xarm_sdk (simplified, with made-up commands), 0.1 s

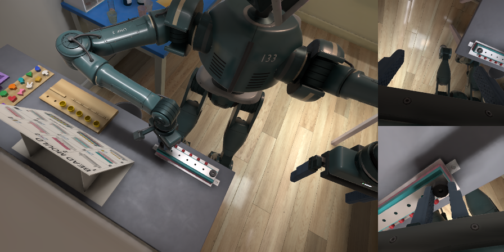R 334 -147 70, -1 0 -100, -49 -87 1, 23. L 415 241 359, 0 1 -100, 0 -100 -1, 110. Base. Camera 635 -37 773, -50 -6 -86, -34 93 13
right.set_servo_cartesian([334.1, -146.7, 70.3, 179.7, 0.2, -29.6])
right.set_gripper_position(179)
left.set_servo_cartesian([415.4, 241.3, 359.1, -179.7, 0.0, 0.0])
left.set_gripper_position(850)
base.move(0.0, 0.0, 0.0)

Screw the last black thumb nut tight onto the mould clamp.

right.set_servo_cartesian([337.5, -145.6, 70.3, 180.2, -0.2, -56.9])
right.set_gripper_position(144)
left.set_servo_cartesian([416.0, 241.6, 359.0, -179.7, 0.0, 0.0])
base.move(0.0, -0.1, 0.0)
